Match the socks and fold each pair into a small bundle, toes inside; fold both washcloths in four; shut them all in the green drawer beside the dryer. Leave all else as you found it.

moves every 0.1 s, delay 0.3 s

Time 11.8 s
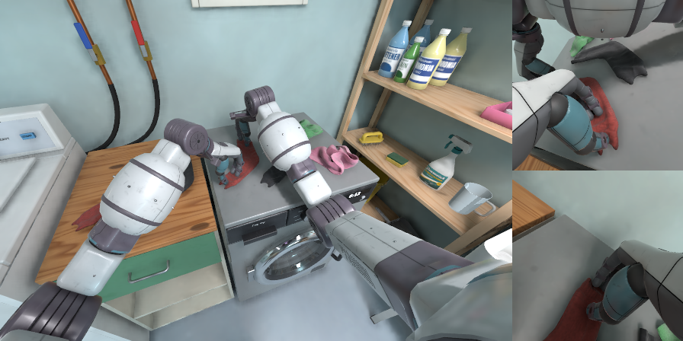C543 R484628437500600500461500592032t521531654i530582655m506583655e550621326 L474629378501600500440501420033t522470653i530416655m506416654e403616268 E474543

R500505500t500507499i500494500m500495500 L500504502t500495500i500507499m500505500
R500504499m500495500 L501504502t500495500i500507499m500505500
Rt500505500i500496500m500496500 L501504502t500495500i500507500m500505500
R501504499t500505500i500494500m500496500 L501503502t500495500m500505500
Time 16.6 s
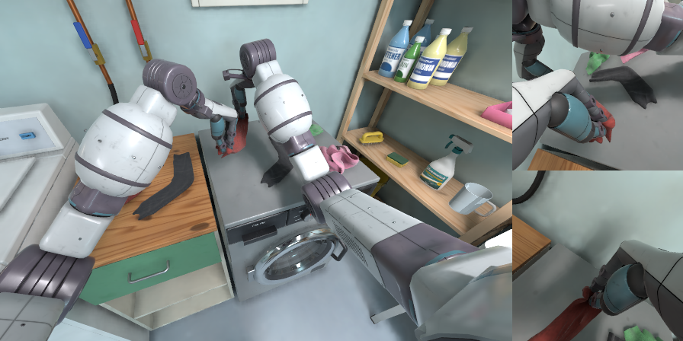C543 R482595434500600500461500592000t521546654i531563655m506562654e545608336 L473596378500600500440500420000t521454655i532437655m506439653e402600280 E474543

R500502500 Le498495497
Re502495495 L499501500e499493495
Re503493494 Le500493493
R501501500e503490492 L500502500e501491491
R501502500e503488491 Le501489490
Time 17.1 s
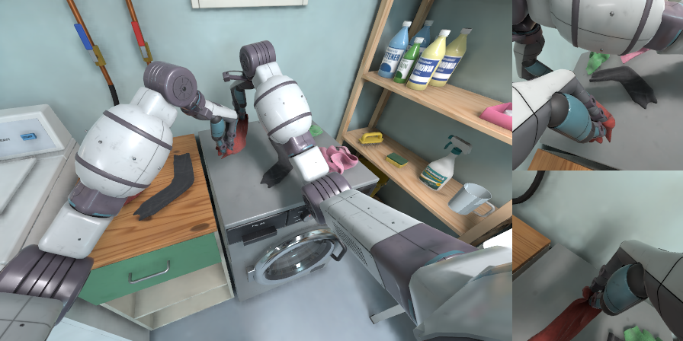C543 R482597434500600500461500592000t521546654i531563655m506562654e545609336 L473598379500600500440500420000t521454655i532437655m506439653e401601280 E474543

R500503500e504487489 Le501486489
Re504484489 L500502499e502485488
Re504483488 Le503483487
R500502499e503482487 Le503482487
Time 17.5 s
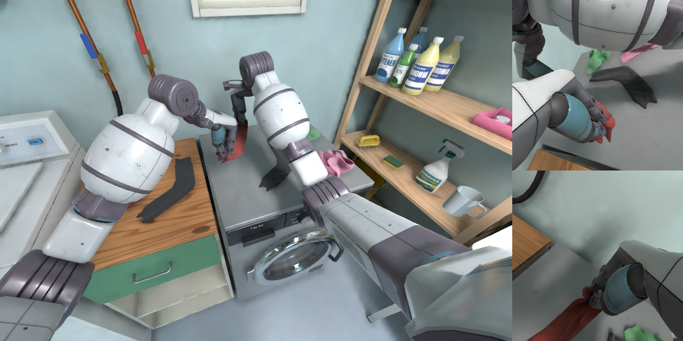C543 R481604437500600500461500592000t521546654i531563655m506562654e545613335 L472605381500600500440500420000t521454655i532437655m506439653e400605279 E474543

Re503481487 Le503481487
Re503480488 Le504481487
R500500500e502480489 L499500500e504481488
Re501482490 Le504483490
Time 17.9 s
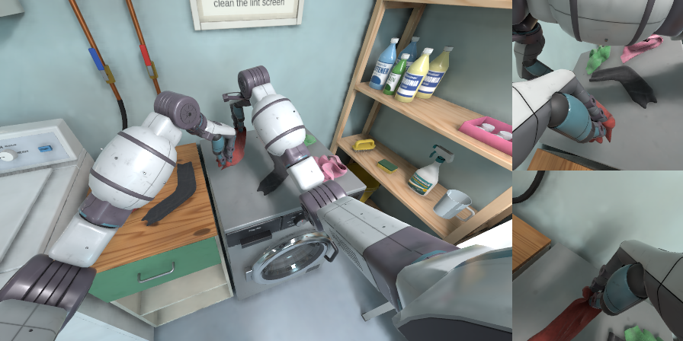C543 R479616441500600500461500592000t521546654i531563655m506562654e544617335 L470616385500600500440500420000t521454655i532437655m506439653e399609278 E474543

R500500500e501484491 L499500500e504485491
R500499500e501487493 L500500500e504488493
Re501490496 Le502490496
R500498500 L500498500
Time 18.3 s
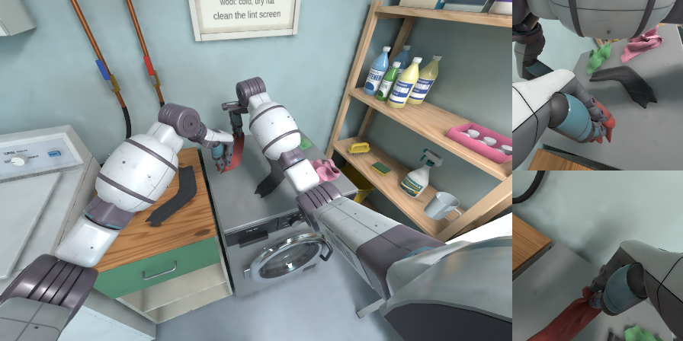C543 R476625446500600500461500592000t521546654i531563655m506562654e543619336 L467626391500600500440500420000t521454655i532437655m506439653e398611279 E474543

L500499500
R500498500
hold
hold
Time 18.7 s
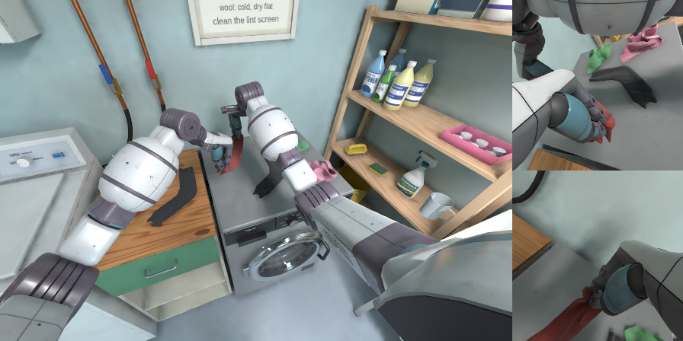C543 R475629449500600500461501592000t521546654i531563655m506562654e542618337 L466630393500600500440500420000t521454655i532437655m506439653e398610280 E474543

hold
hold
R493499499 L493499498
R486499496 L485499496
R475499493 L475499493
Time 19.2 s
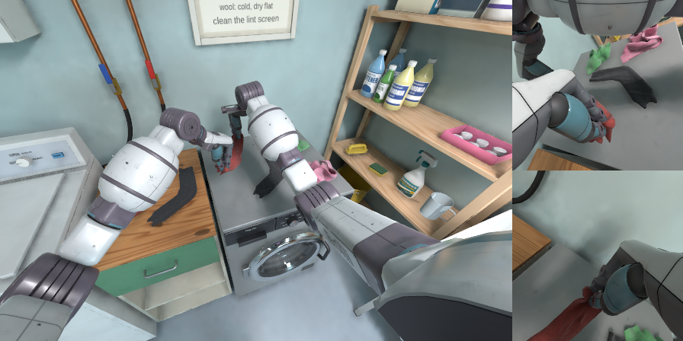C543 R475629449500600500461500592000t521546654i531563655m506562654e542618336 L466629393500600500440500420000t521454655i532437655m506439653e398610280 E474543

R469499490 L469499490
R463499489 L463499488
R460500487 L460500487
R459499487e479495499 L459500487
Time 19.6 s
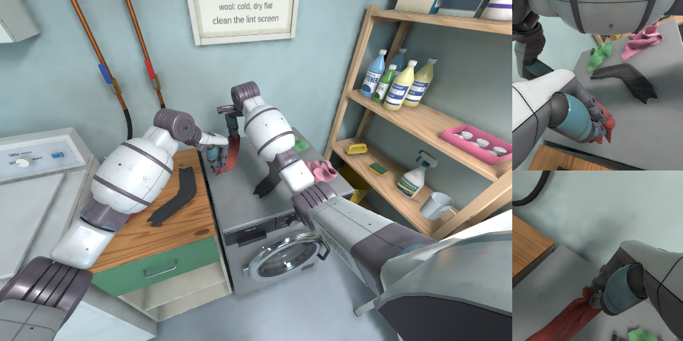C543 R470629447500600500461500592000t521546654i531563655m506562654e539618336 L461629392500600500440500420000t521454655i532437655m506439653e395611277 E474543

R458499486e487491503 L459499487
R459498487e490489506 L459499486
R460501486e492488507 L459500486
R460500486e490488506 L459501485
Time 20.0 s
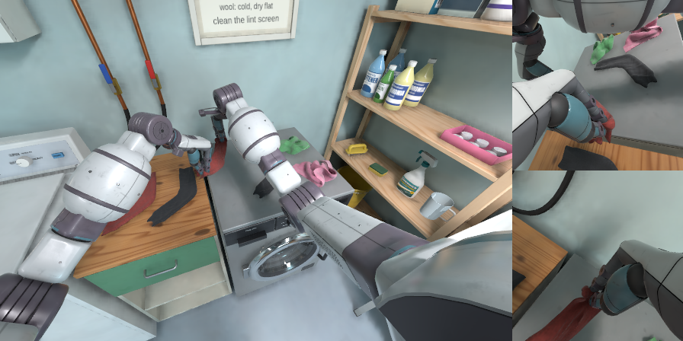C543 R455629442500600500461500592000t521546654i531563655m506562654e530618335 L446629387500600500440500420000t521454655i532437655m506439653e386611270 E474543

R460498486e490486507 L459499486
R460500485e484489504 L460499485
R461501485e479493500 L461501485
R460499485 L460499485
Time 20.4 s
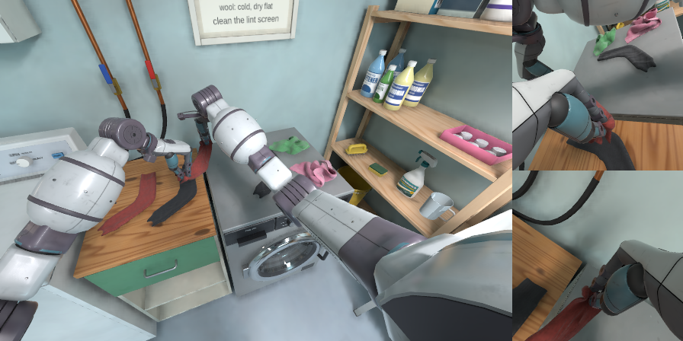C543 R438629437501600500461500592000t521546654i531563655m506562654e526613338 L429630381500600500440500420000t521454655i532437655m506439653e377611261 E474543

R460498485 L460499484
R461500483 L461500483
R462499483 L462500484
R462499484 L462500484
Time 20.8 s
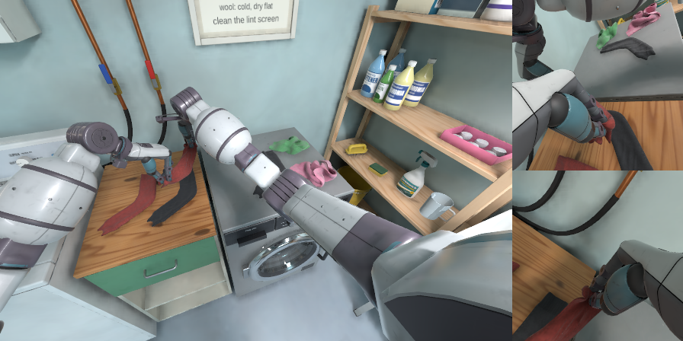C543 R422628431500600500461500592000t521546654i531563655m506562654e518609338 L413629375500600500440500420000t521454655i532437655m506439653e370610253 E474543

R462501484 L462500484
R462504483 L462503483
R462507482e475491492 L462507482
R462510483e480487497 L462511482
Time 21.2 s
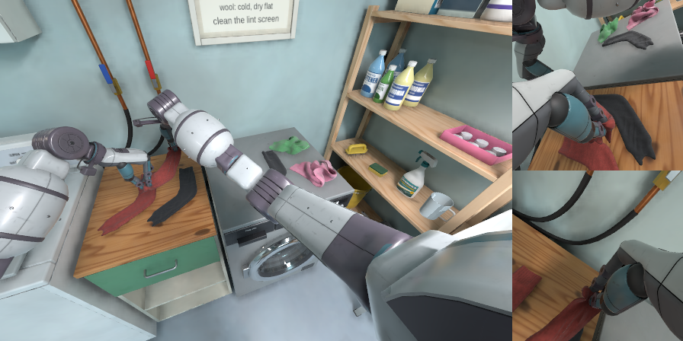C543 R407628425500600500461500592000t521546654i531563655m506562654e507607336 L398629369500600500440500420000t521454654i532437655m506439653e364608244 E474543

R464512484e485482502 L463513483
R467514485e488481504 L466515485
R471513486e489481505 L470513487
R477510489e491483504 L476510489
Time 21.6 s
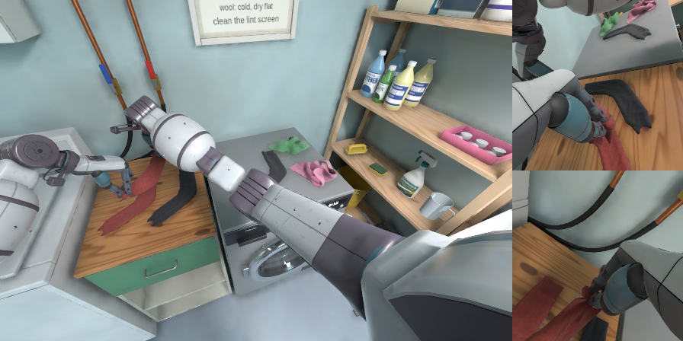C543 R391631418500600500461500592000t521546654i531563655m506562654e496603333 L383632362500600500440500420000t521454654i532437655m506439653e359607236 E474543

R484509492e493487503 L483508491
R491503496e497492502 L491503495500500501500
hold
hold
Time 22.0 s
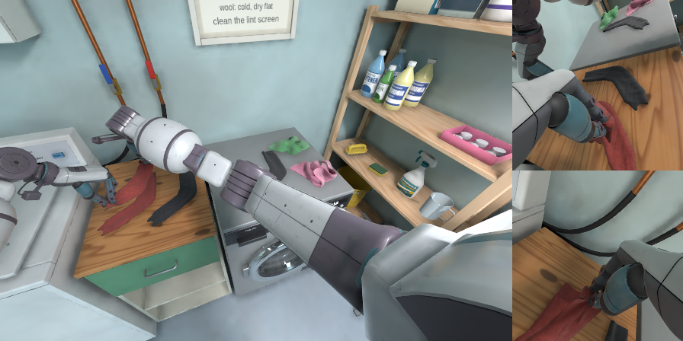C543 R379637412501600500461500592000t521546654i531563655m506562654e491595335 L370637356501600500440500420000t521454654i532437655m506439653e356607229 E474543

hold
hold
hold
R500500500 E511498
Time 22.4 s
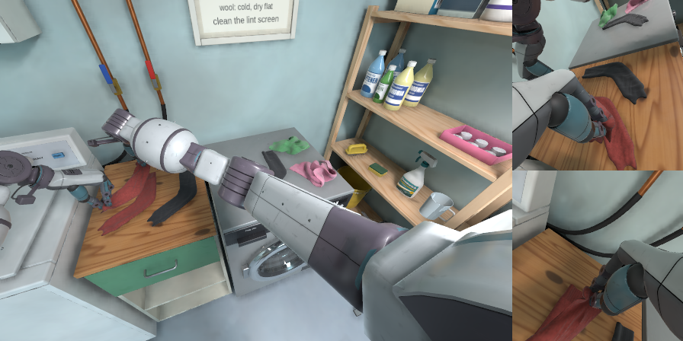C543 R377637411500600500461500592000t521546654i531563655m506562654e490593335 L368638355500600500440500420000t521454654i532437655m506439653e356607228 E474543

E536494
E570489
E599484
E613481
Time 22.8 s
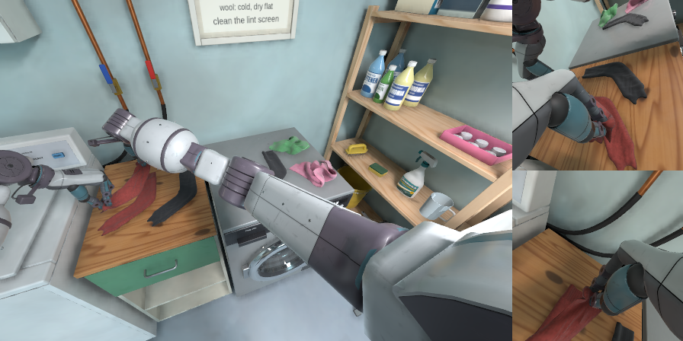C543 R378637412500600500461500592000t521546654i531563655m506562654e491593335 L368638356500600500439500421000t521454654i532437655m506439653e356607228 E474543

E606482
E578487
hold
hold
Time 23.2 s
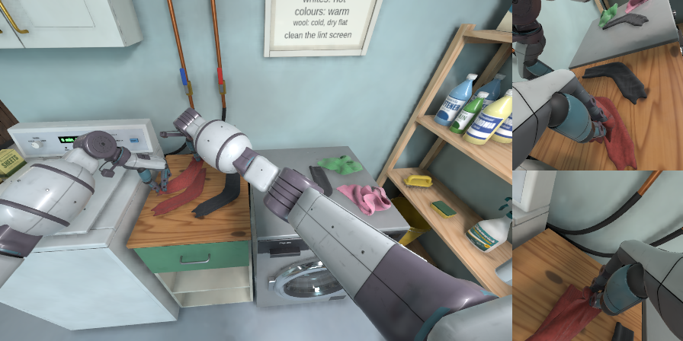C540 R443639440500600500493500600000t521546654i531563655m506562654e526594331 L416639390500600500417500444000t521454654i532437655m506439653e363608273 E493540

hold
hold
hold
hold
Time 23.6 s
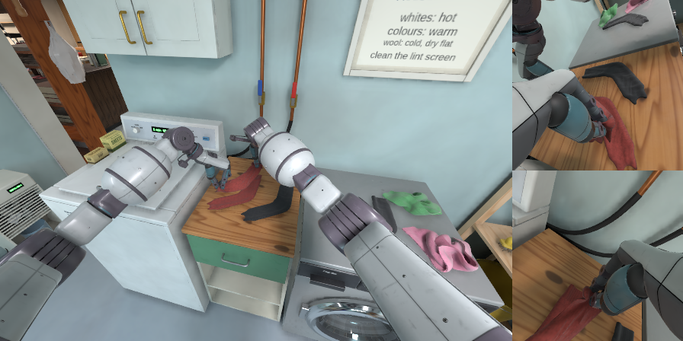C538 R500640446500600500519500598000t521546654i531563655m506562654e552595319 L461640405500600500405500468000t521454654i532437655m506439653e380609306 E508537

R501500499 L501500499
R504500495 L505500495
R509500490 L509501490
R514501485 L514501484
R517501482 L516500481
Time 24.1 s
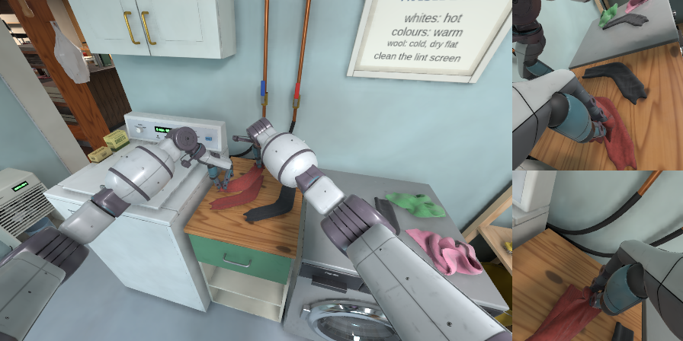C538 R502640446500600500520500598000t521546654i531563655m506562654e552596319 L463640405500600500405500468000t521454654i532437655m506439653e380609307 E509537

R516502482 L517501481
R513502485 L514503484
R509504490 L510505489
R505506495 L505506494
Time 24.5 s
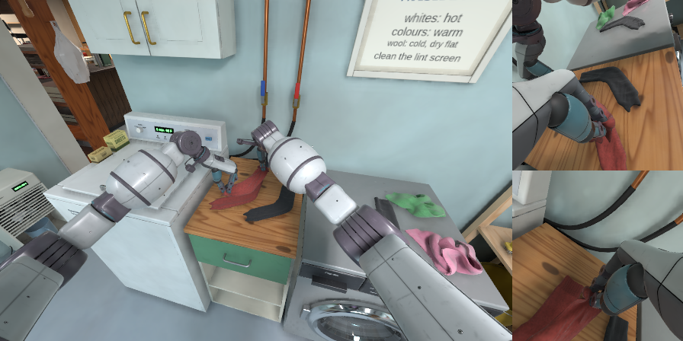C538 R507640440500600501520499598000t521546654i531563655m506562654e560601316 L468641399500600500405500468000t521454654i532437655m506439653e380611305 E509537

R500512500 L500511500
R496518504 L495517504
R490518509 L491518509
R487514513 L487515512
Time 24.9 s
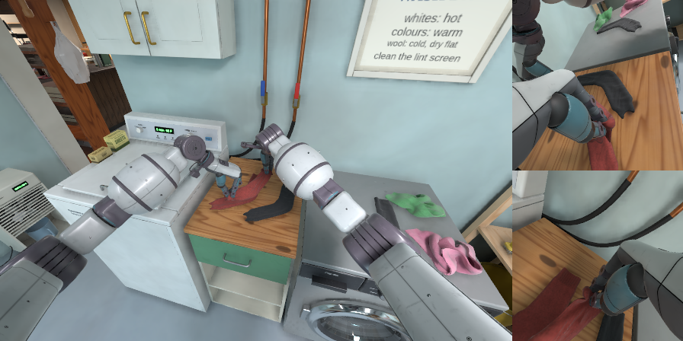C538 R510642436500600500520499598000t521546654i531563655m506562654e566605313 L472643395500600500405500468000t521454654i532437655m506439653e379613303 E509537

R485512513 L486513513
R487514512 L486515512
R488516511e482492506 L488516511
R488516511e484488508 L488515512
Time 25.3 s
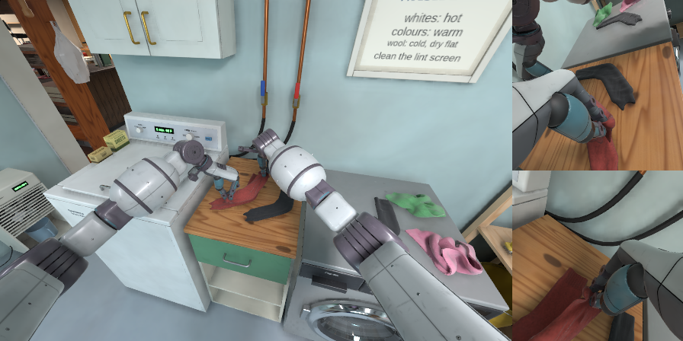C538 R506648440500600500520500598000t521546654i531563655m506562654e560605313 L468649398500600500405500468000t521454654i532437655m506439653e380614303 E509537

R489516511e485484509 L488515512
R489517511e484484508 L489517511
R491516509e486485507 L491517508
R493515507e488488506 L493516506
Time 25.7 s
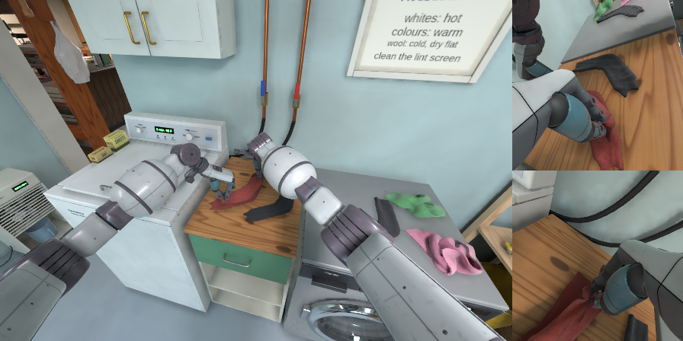C538 R501654444500600500520500598000t521546654i531563655m506562654e553601316 L463655403500600500405500468000t521454654i532437655m506439653e381615303 E509537

R496512504e492492504 L495512504500500500500
R498509503e495495502 L498509503
R500506501 L499505502
hold
